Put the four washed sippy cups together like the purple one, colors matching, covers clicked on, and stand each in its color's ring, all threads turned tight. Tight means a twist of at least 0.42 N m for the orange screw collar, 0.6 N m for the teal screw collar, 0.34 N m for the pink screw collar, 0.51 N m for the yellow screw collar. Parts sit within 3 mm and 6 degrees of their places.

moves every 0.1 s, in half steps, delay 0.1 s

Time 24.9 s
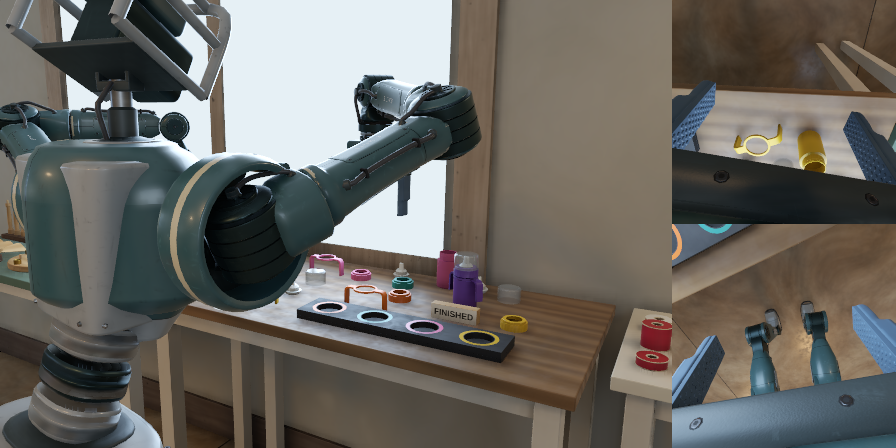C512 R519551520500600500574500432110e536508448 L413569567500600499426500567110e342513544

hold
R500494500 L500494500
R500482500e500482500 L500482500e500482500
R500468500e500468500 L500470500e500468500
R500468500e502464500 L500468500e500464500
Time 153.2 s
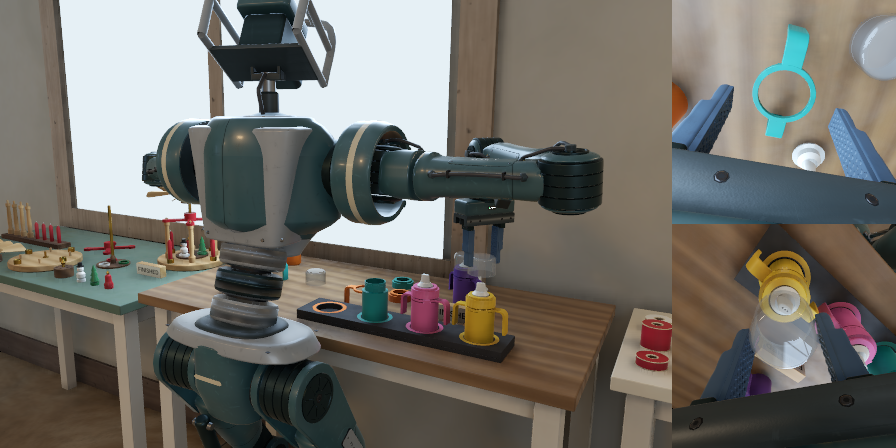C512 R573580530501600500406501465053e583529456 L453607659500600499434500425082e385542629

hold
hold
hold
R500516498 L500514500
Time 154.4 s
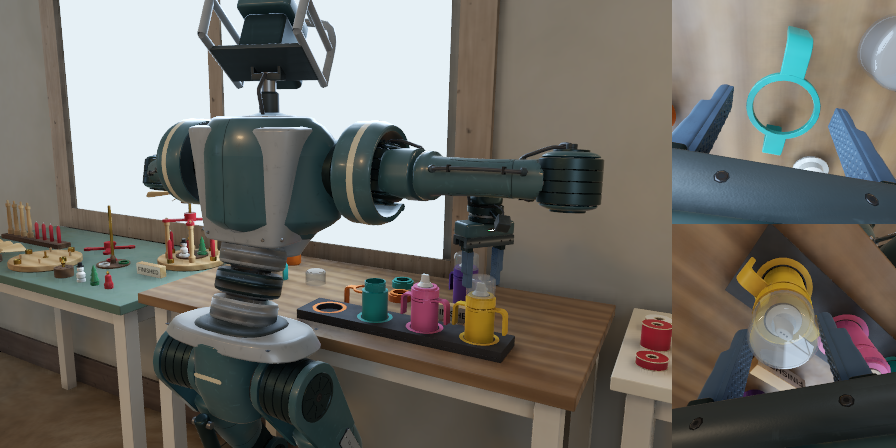C512 R573591529500600500406500465056e582529455 L453614659500600500434499425082e386545629

R500522500
R500524500
hold
R498514500
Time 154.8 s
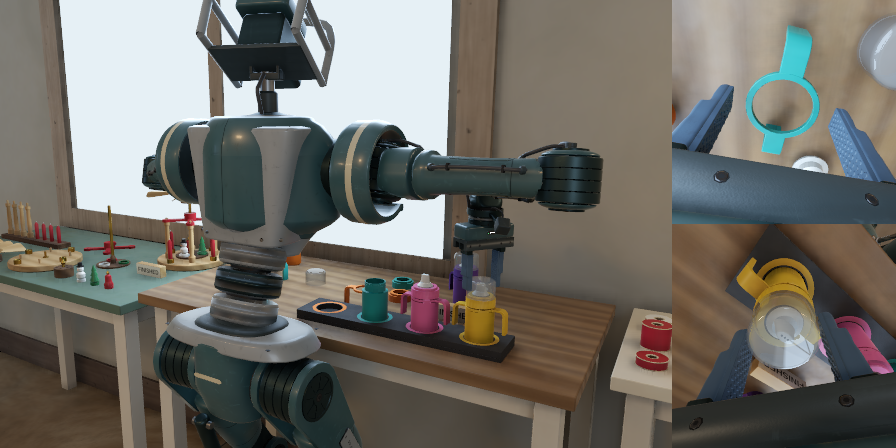C512 R573592529500600500406500465056e583529456 L453614659500600500434500425082e386544629

R498506500 L502500500500500500471
hold
hold
R500504500
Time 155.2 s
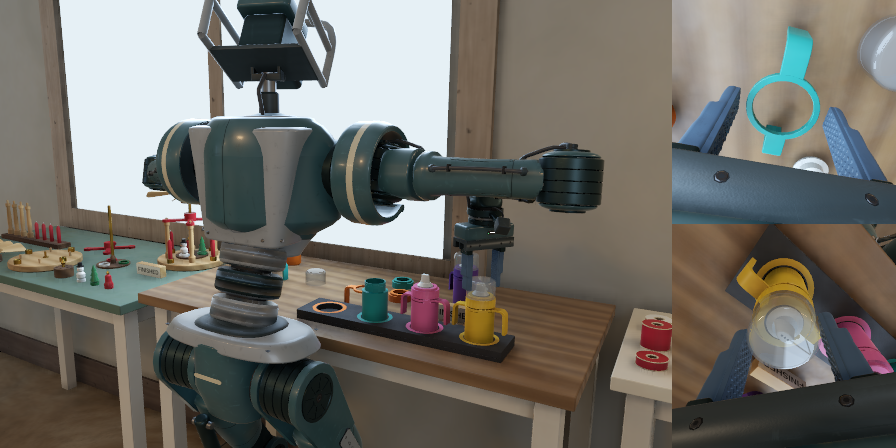C512 R573592529500600500406500465057e582529456 L453614659500600500434500425063e386545629

hold
hold
hold
L500500500500500500494
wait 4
R500500500
hold
hold
hold
R500500500500500500514
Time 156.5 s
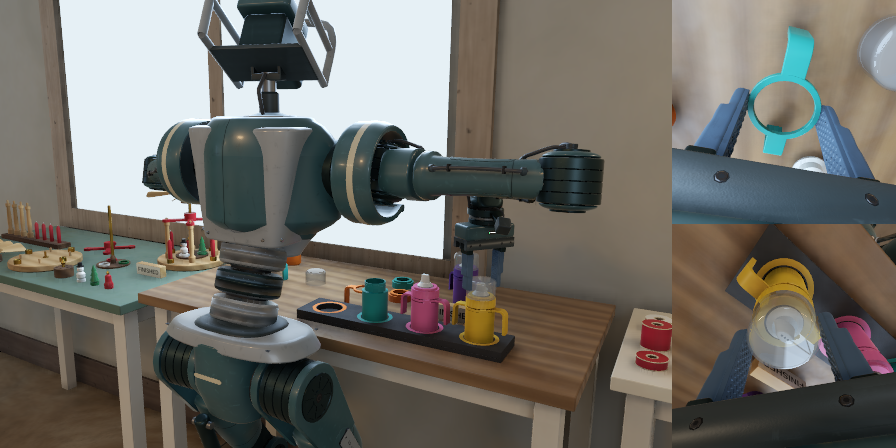C512 R573592529500600500406500465057e582529455 L453614659500600500434500425058e386544629

hold
hold
hold
R500492500 L502492498
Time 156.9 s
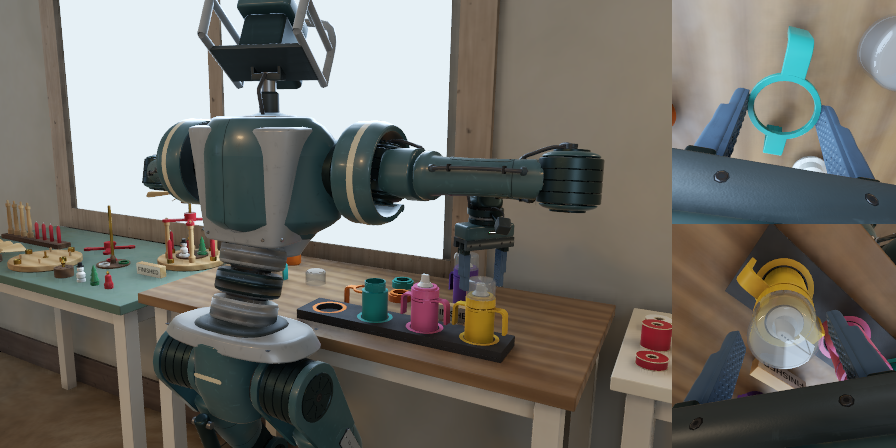C512 R573592529500600500406500465071e582529455 L453614659500600500434500425058e386544629

R500474500 L506472490
R503458514500498500466 L519454473500498500500
R512454551500494500500 L542450442500496500500
R521466585498490500500 L559456414500496500500
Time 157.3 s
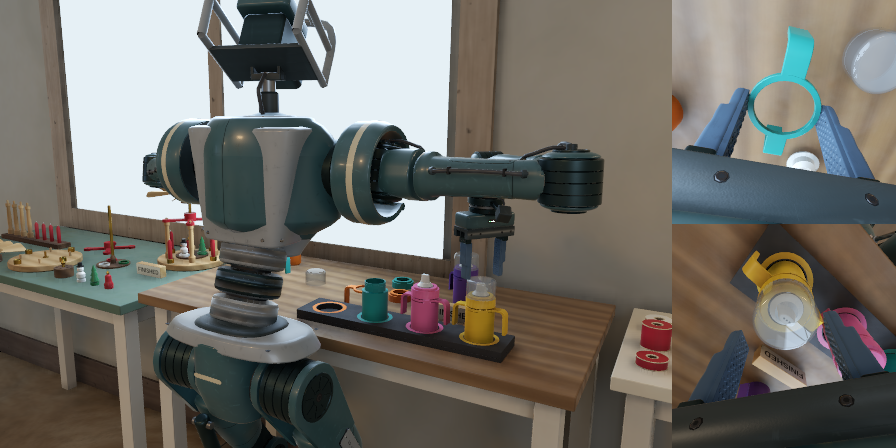C512 R574584534500600500407500463056e586530460 L458605652500600500435500424058e387543630

R526484605498486500500 L568464403500496500500
R528494613500484500500 L570470399498496500500
R527500617502484500500 L570472397498496500500
R529502617502486498500e519512615 L570470397498494500500e581504525
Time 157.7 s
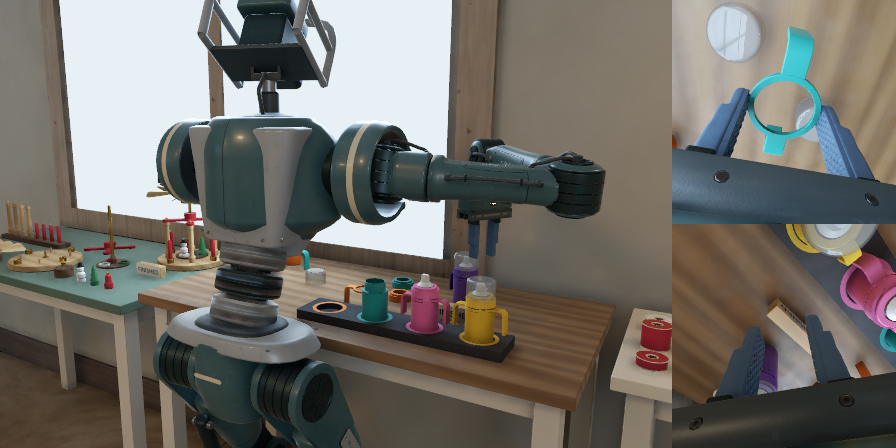C512 R580582558499600499412499453037e596536486 L473598631500600500437500422058e398544635

R529502617500486498500 L572470397498494500500e589500526
R529504615500484498500 L570472399498494500500
R529508615502484500500 L570470397
R529510617502486498500 L570470397498496500500
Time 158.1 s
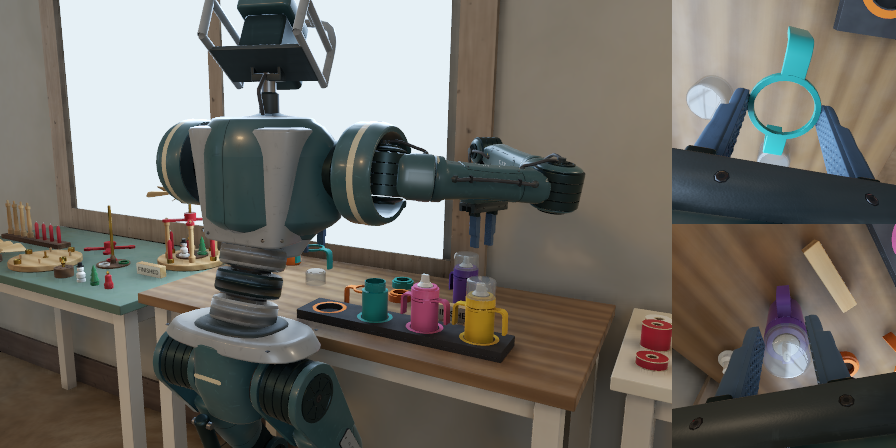C512 R587582584499600499418499443037e596538511 L488591608500600500440500420058e421544639

R529518615502486498500 L570472399498494498500
R530528613502484498500 L570470397498494498500e625476483
R530542607502486498500 L570470399500494500500e627454473
R528556597502488498500 L568472397500496500500
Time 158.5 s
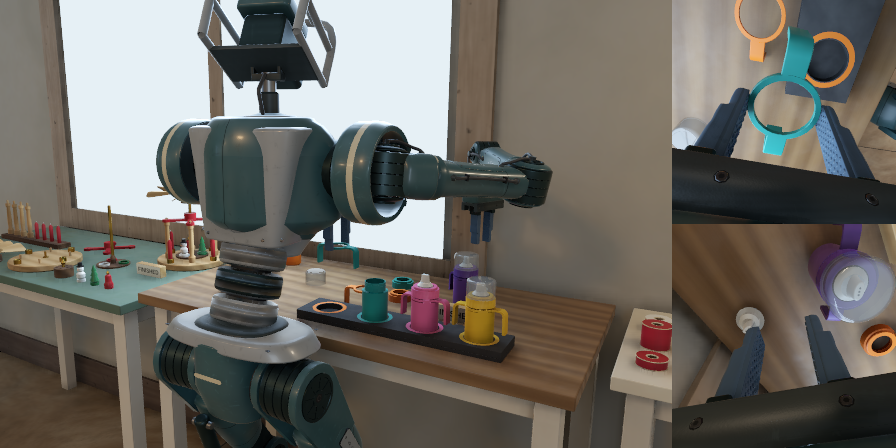C512 R593588608499600499424499435037e589539535 L504585585500600500444500417058e449539635

R525576583502490498500 L570476395498496500500
R518586563502492498500 L568494403498496498500
R513580535 L557528418498496498500
R508560512502498498500 L540556442
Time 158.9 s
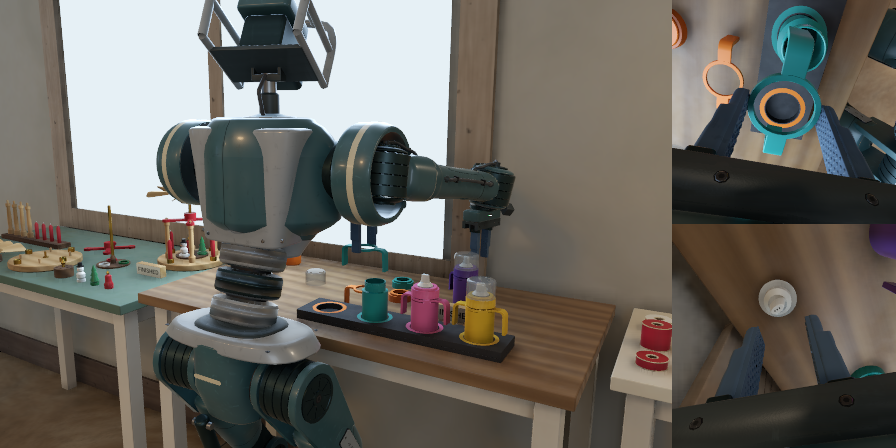C512 R596605622499600499428499430037e578545551 L518584564500600500446500416058e471538623

R506532502 L519564473500498500500
L504552494
L500526502
hold
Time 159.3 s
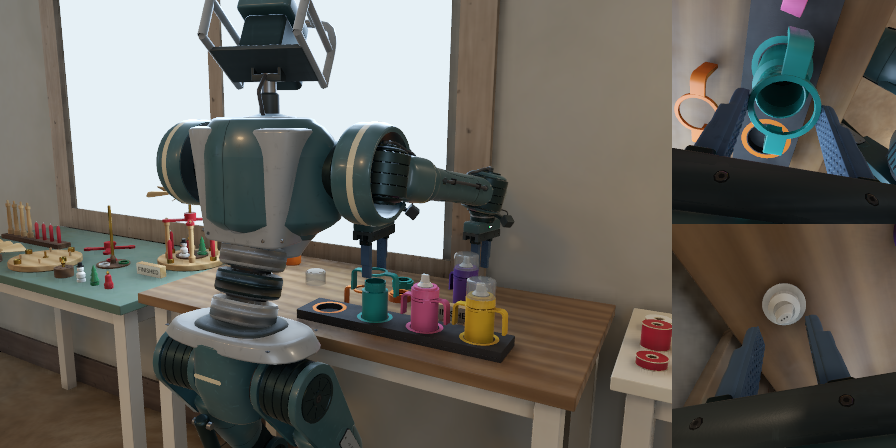C512 R597609623500600500429499430037e577546551 L520594561500600500447500415058e474543620

L500502502
hold
hold
R500502500500490500500 L502508500
